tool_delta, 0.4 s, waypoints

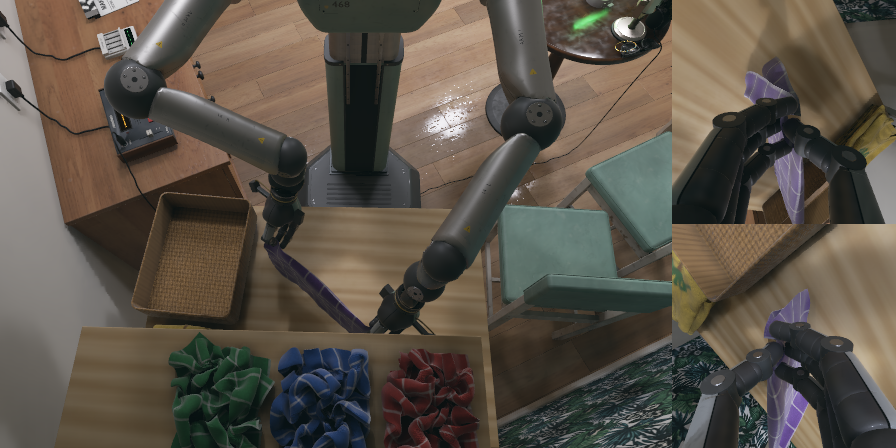R -171 1051 392, -22 92 -31, 53 38 75, 0, tips 0 -10 145, 23 -3 144, 0 7 148, -23 -4 144. L 73 1051 169, -29 93 -23, -73 -37 -58, 0, tips 0 8 145, 23 2 144, 0 -8 149, -23 3 145. Base. Camera 2008, -2 93 38, 100 3 0

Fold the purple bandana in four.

R497513514502499500500t500511495i500500500m500489496r500499499 L502486514498500500500t500490495i500501500m500513495r500502499 B500500500
